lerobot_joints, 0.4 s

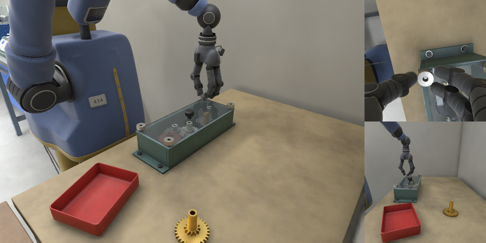R joints 159 -3 -120 115 -26 49 -130, 478 207 926, 0 -1 -100, 98 -21 0, 24, tips 0 -24 177, 15 24 177, -15 20 177. Torso joints 354. Base. Camera 1000 -501 1283, -58 65 -48, 74 67 0
{"j1.pos": 159.2, "j2.pos": -2.9, "j3.pos": -120.3, "j4.pos": 114.7, "j5.pos": -26.1, "j6.pos": 49.4, "j7.pos": -129.8, "grip.pos": 16, "thumb_x.pos": 0.0, "thumb_y.pos": -24.5, "thumb_z.pos": 177.4, "index_x.pos": 15.2, "index_y.pos": 23.8, "index_z.pos": 177.1, "middle_x.pos": -15.2, "middle_y.pos": 19.8, "middle_z.pos": 177.2, "t1.pos": 353.5, "forward.pos": 0.0, "left.pos": 0.0, "turn_left.pos": 0.0}

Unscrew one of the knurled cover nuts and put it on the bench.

{"j1.pos": 154.2, "j2.pos": -0.8, "j3.pos": -114.8, "j4.pos": 114.0, "j5.pos": -36.0, "j6.pos": 48.1, "j7.pos": -84.1, "grip.pos": 18, "thumb_x.pos": 0.0, "thumb_y.pos": -26.2, "thumb_z.pos": 176.4, "index_x.pos": 15.2, "index_y.pos": 23.3, "index_z.pos": 177.1, "middle_x.pos": -15.2, "middle_y.pos": 23.5, "middle_z.pos": 177.2, "t1.pos": 353.9, "forward.pos": 0.0, "left.pos": -0.1, "turn_left.pos": 0.0}
